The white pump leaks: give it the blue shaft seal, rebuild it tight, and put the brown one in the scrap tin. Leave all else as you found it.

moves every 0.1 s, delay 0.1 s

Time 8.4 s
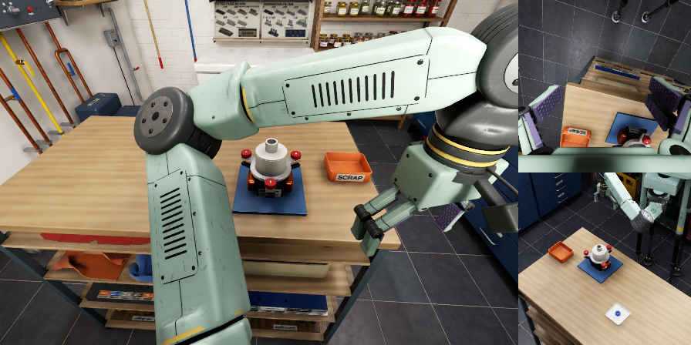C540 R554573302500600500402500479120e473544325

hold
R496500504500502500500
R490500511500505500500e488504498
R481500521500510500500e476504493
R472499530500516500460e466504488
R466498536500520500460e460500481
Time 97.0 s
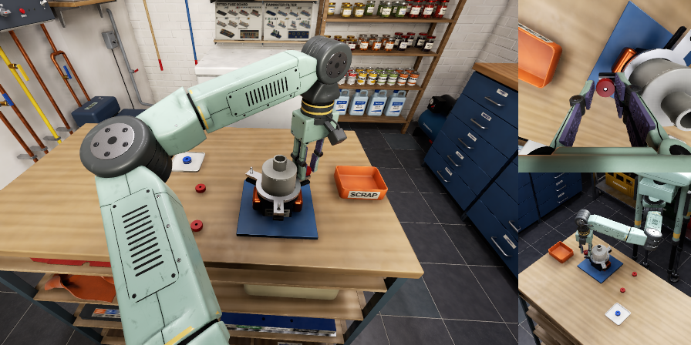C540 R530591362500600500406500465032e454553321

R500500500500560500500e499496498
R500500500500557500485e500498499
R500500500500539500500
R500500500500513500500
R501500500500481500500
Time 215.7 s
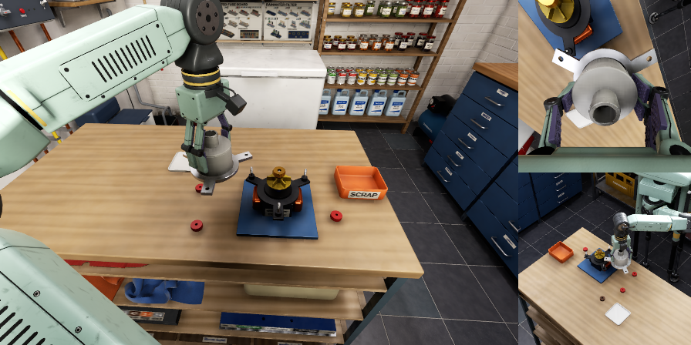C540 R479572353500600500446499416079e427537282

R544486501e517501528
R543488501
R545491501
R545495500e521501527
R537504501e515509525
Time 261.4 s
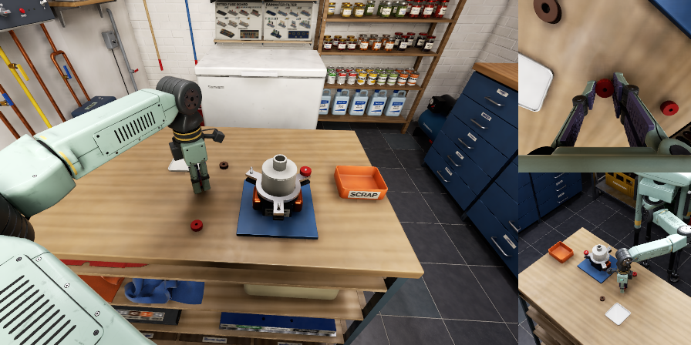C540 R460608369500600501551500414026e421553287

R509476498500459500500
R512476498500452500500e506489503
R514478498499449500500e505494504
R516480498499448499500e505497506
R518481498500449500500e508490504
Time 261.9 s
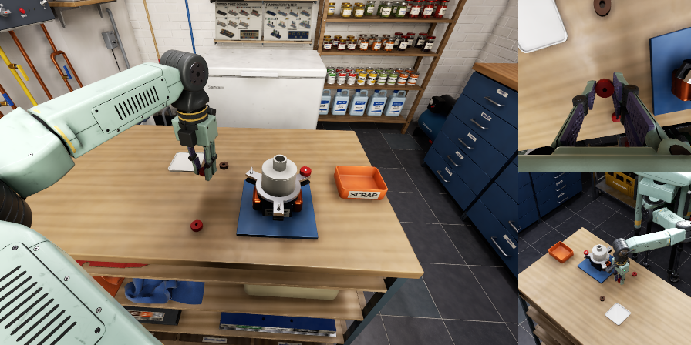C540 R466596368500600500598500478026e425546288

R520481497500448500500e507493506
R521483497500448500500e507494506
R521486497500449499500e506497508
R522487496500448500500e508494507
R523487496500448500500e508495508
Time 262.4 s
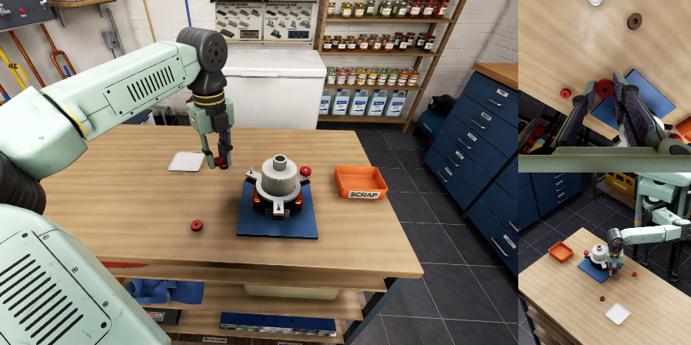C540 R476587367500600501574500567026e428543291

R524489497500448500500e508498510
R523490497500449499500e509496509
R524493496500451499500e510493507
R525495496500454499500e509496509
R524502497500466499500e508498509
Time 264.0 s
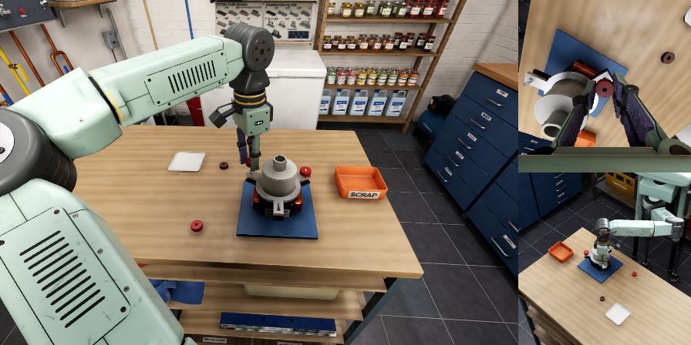C540 R496586364500600501454499589026e436538298

R500506501
R500506500
R500505500
R500505500
R500506500
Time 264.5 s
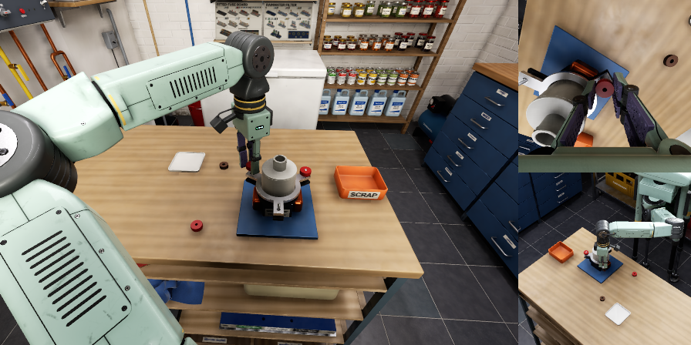C540 R496589364500600500453500588026e435539298

R500506500
hold
hold
hold
R500500500500525500500
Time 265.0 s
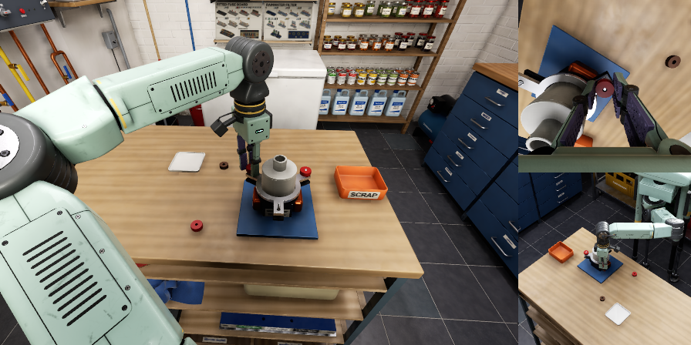C540 R496591364500600500453500588026e435540298

R500500500500550500500
R500500500500560500500e495523509
R500500500500560500500
R500500501500560500500
R500500501501560500500
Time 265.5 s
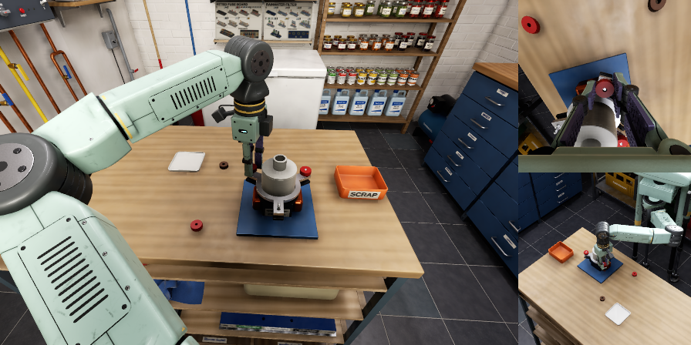C540 R496591364500600500541500591026e433548301

R500500501501560500500e499508503
R501500501500560500500e500503502
R501500501501560500500e500501501
R501500501501561500500e501498500
R501500501500559500500
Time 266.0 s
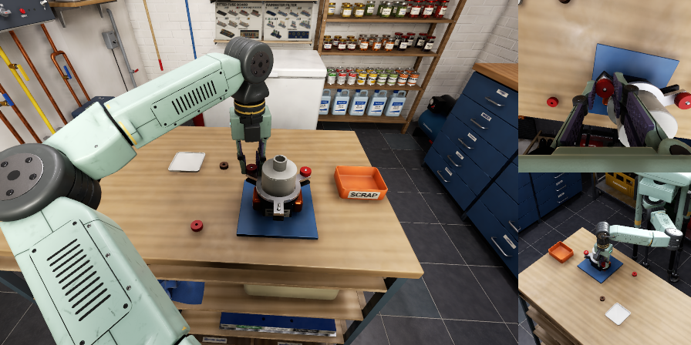C540 R496591364500600500600500504026e433553304

R501500501500561500500e501499500
R501500501501560500500
R501500501501560500500e501495499
R502500500500560500500
R502500500501560500500e500498499
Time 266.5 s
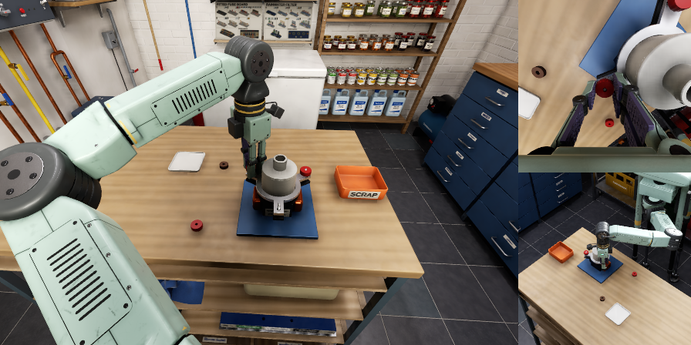C540 R496591364500600500547500412026e433553304

R502500500500560500500e500498499
R502500500500561500500e500500500
R502500500501562500500e500498499
R501500499500561500500
R501500499500561500500e500498499
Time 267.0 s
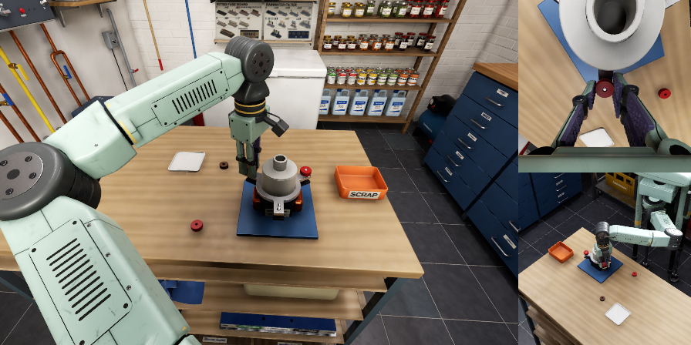C540 R496591364500600500441500419026e433552303

R501500499500560500500e500498499
R501500499500560500500e500495498
R501500499500561500500
R501500499500561500500e499509503
R500500499500557500500
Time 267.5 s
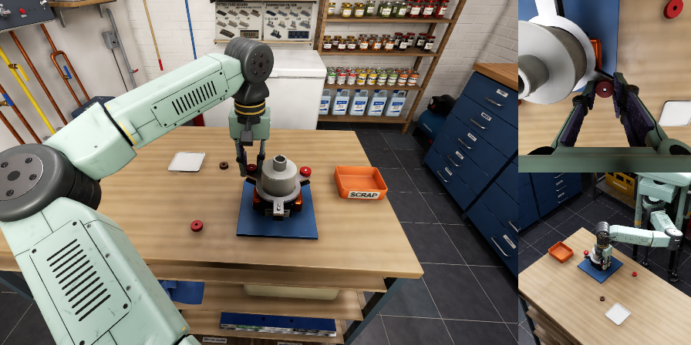C540 R496591364500600500402500518026e433553303

R500500499500535500500
R501500499500512500500
hold
hold
R501500500500494500510
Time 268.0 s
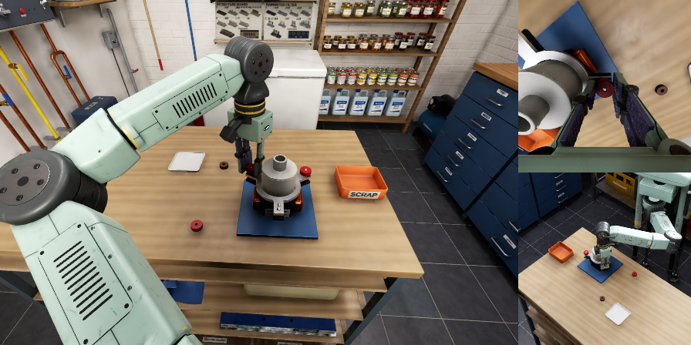C540 R496591364500600500418500557026e433556305

R501500501500485500506
R501500501500467500500
R500500501500449500500
R500499500500441500500
R500499500500440500500
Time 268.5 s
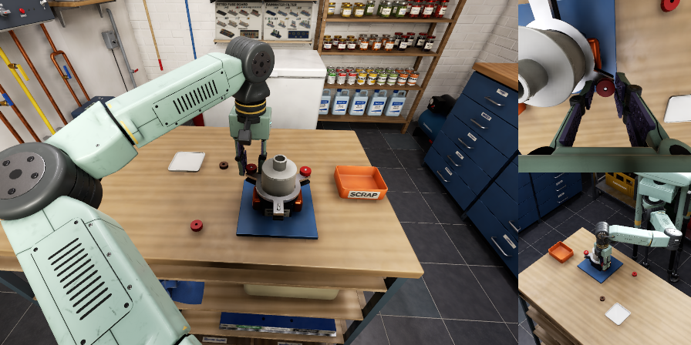C540 R496591364500600500400500503032e433553304

R500500500500439500500
R499500500500438499500
R499500500501440499500e501490495
R500500500501440500500e501493496
R500500500500440500500e500500500
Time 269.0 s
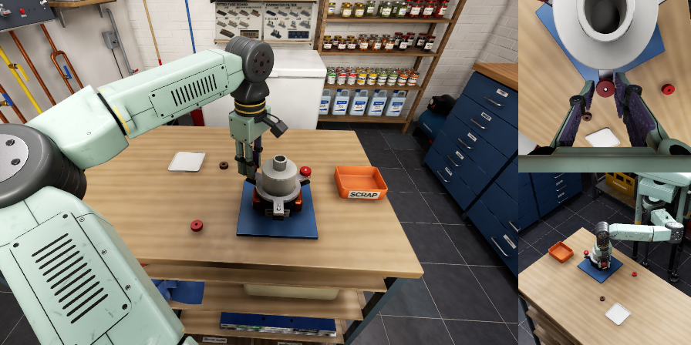C540 R496591364500600501455500411032e434544300

R500500500500440499500
R500500500500439499500e500501501
R500500500500439500500e500500500
R500500501500439500500e499505502
R500500500500440500500
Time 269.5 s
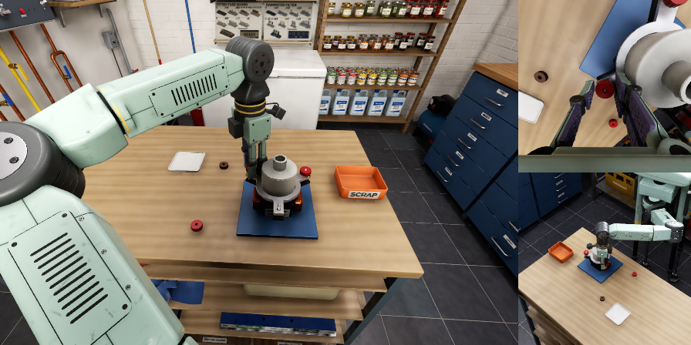C540 R496591364500600500560500420032e434543300

R500500499500439499500e499501500
R500499499500439500500e500499499
R500500500500439500500e499503501
R500500500500440500500e500501500
R500501500500440499500e499503501
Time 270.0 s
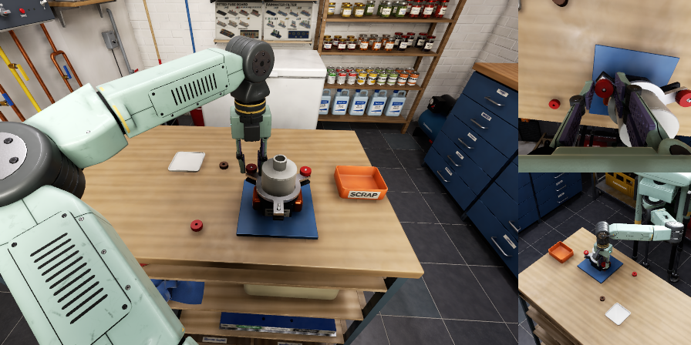C540 R496591364500600500598500519032e434544300

R500500500500439500500e500499499
R500500500500439500500e500500500
R500500500500443500485
R500500500500460500500e500498499
R500499500500487500500
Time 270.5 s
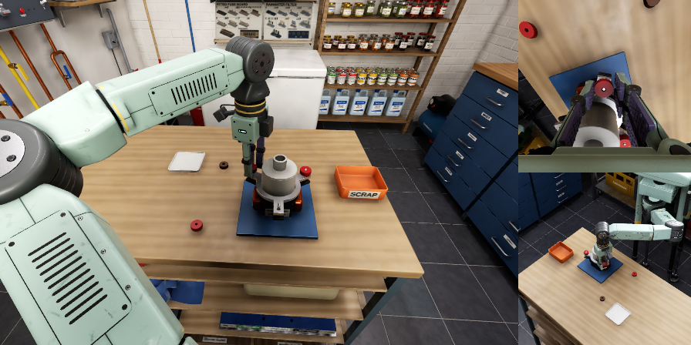C540 R496591364500600500530500596029e435542299

R501499501500520499500
R501499501500546500500e497519508
R501499501500559500500
R501499501500562500500
R501499501500562500500
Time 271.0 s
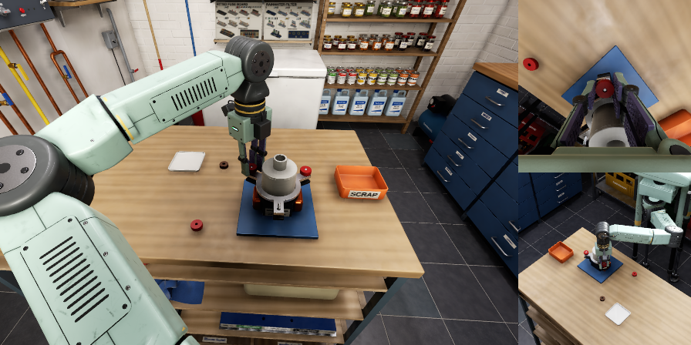C540 R496591364500600500579500562026e434549302

R501499501500561500500e500505503
R501499501500562500500e500497499
R501499501500562500500
R501499501500562500500e501498500
R501499501500563500500
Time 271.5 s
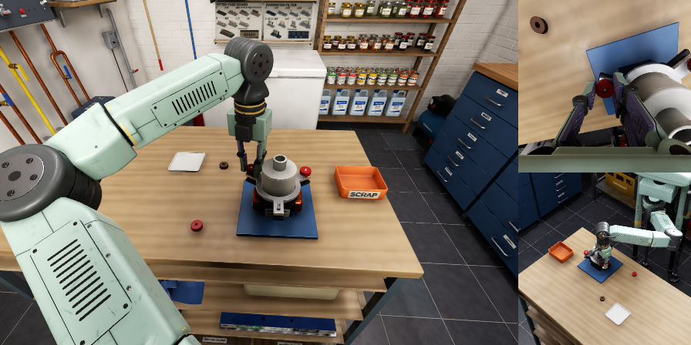C540 R496591364500600500590500456026e433553304

R501499501500561500500e500498499
R501499501500561500500e501497500
R501499501500562500500e501498500
R501499501500561500500e501499500
R501499501501560500500e500502501
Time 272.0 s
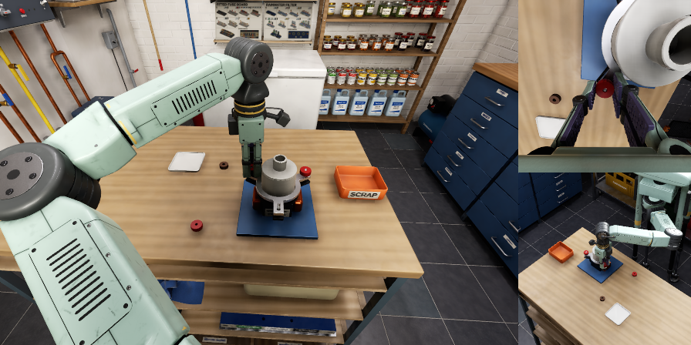C540 R496591364500600500499500400026e433552303

R501499501501562500500e500499500
R501499501500561500500
R501499501501562500500e501496499
R501499501501561500500
R501499501501562500500e500498499
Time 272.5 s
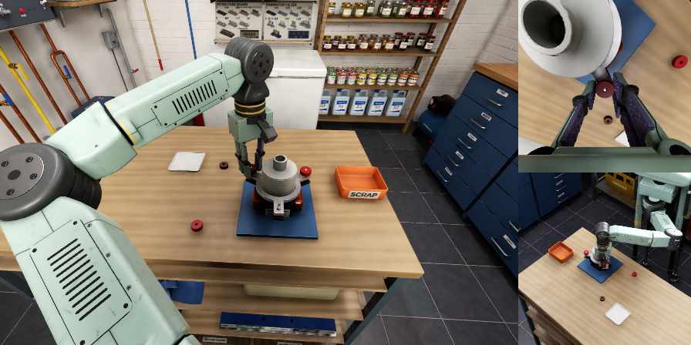C540 R496591364500600500410500457026e433553304

R501499501501562500500e500498499
R501499501501558500500
R501499501501536500500
R501499501501514500500
hold
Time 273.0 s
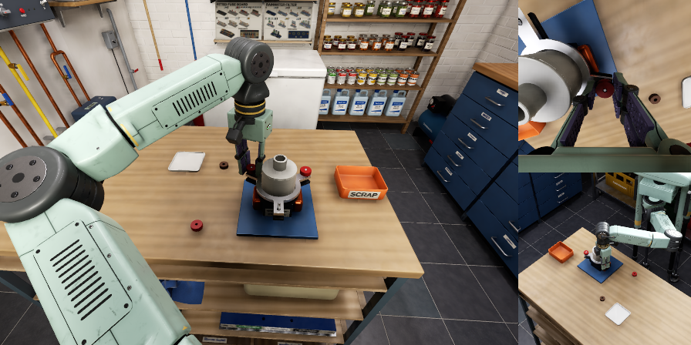C540 R496591364500600500410500543026e433554304

hold
R500500500500500500500
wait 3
R501500501501494500510
R501499501501485500506
R501499502500468500500
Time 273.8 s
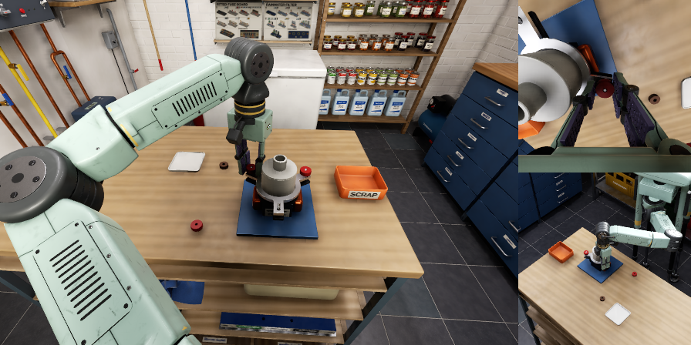C540 R496591364500600500407500538028e433554304

R500500501500450500500
R500500500500442500500
R500500500500439500500
R500500500500440499500
R499500500500440499500e501491495
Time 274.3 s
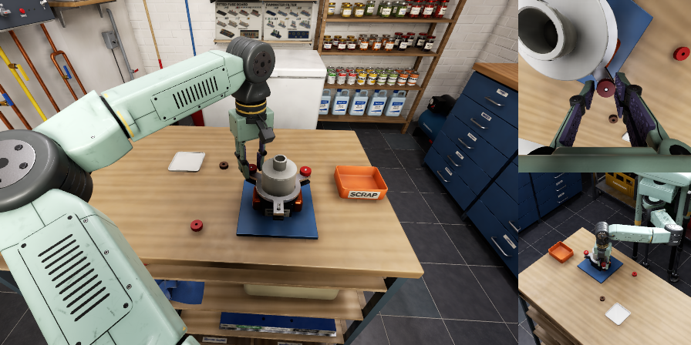C540 R497591364500600500416500446032e434547302

R499499500500440500500e501493496
R500500500500440500500e500500500
R500500500500440500500
R500500500500439500500e499501500
R500500500500438500500e500499499
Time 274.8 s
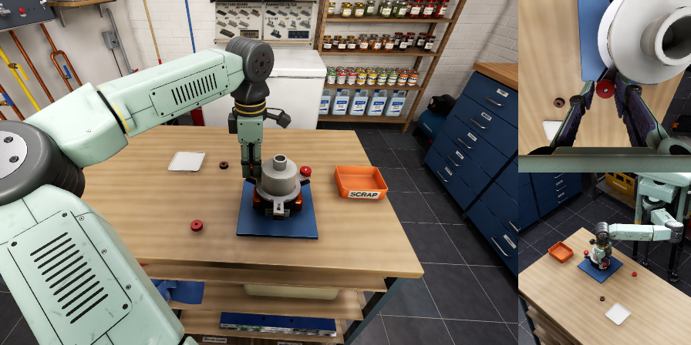C540 R496591364500600500513500401032e435543300

R500501500500440500500e499503501
R500500500500439500500e499500499
R500499500501440500500e499503501
R500500500500440500500e500499499
R500500500500440499500e500500500
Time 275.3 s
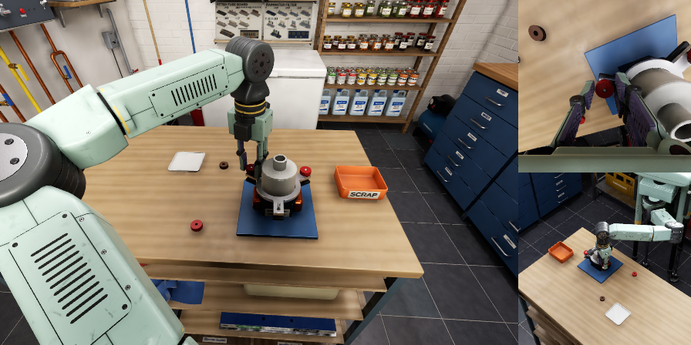C540 R496591364500600501595500468032e434544300

R500500500500439500500e500498499
R500500499500440500500e500501501
R500500499500439500500e501497499
R500500500500440500500e500500500
R500500500500440500500e500503502
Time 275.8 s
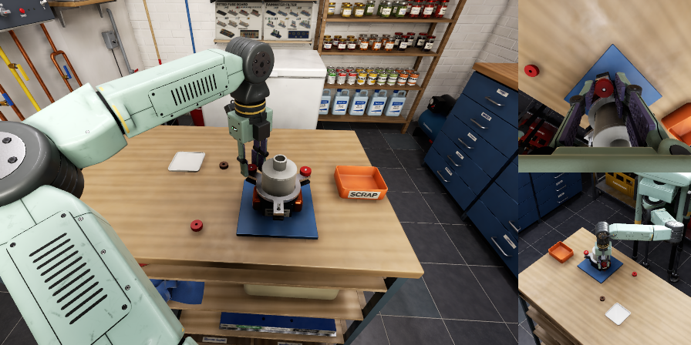C540 R496591364500600500569500572032e434543299

R501500500500444499485e499504501
R500500500500462499500
R500500500500486500500
R500500501500519500500
R500500501500546500500
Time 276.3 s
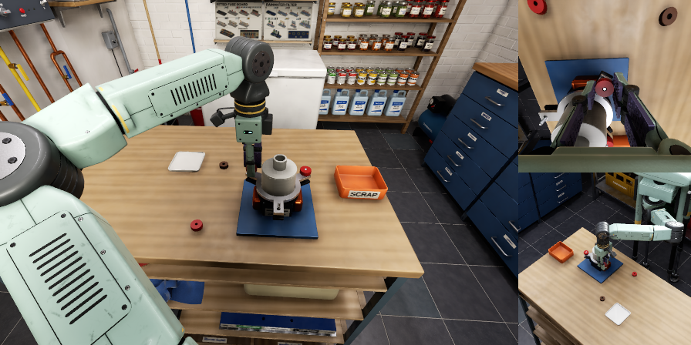C540 R496591364500600500512500599027e434543300

R500500501500559500500e497520509
R500500501501562500500
R500500501501562500500
R500500502501562500500e500505503
R500500502501561500500
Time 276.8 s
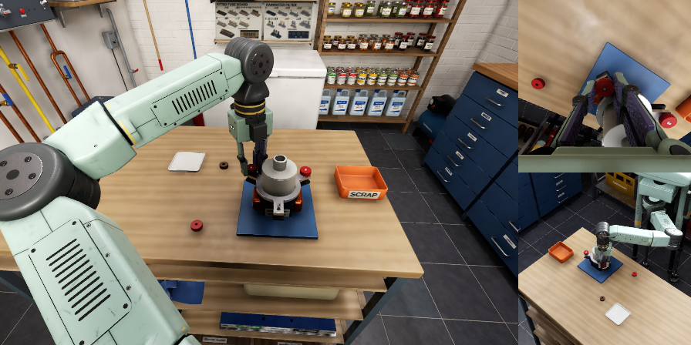C540 R496591364500600500593500537026e433552303

R500500502501562500500e501498500
R501500502501561500500
R501500502501562500500e501498500
R501500502500562500500e501497500
R501500502500561500500e501500501
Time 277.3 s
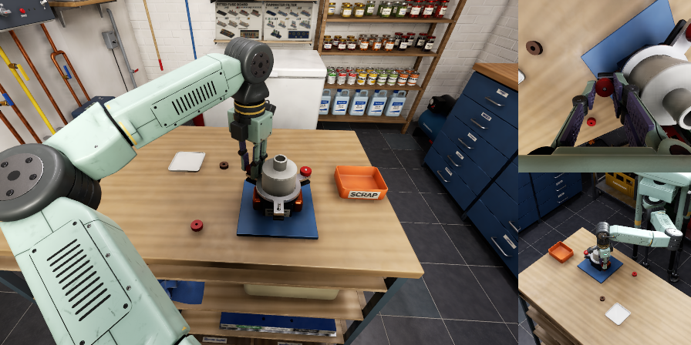C540 R496591364500600500574500433026e433553304

R502500502501562500500e501499500
R502500502501562500500
R502500502500562500500e501497500
R502500501500562499500
R502500501500562499500e500498499
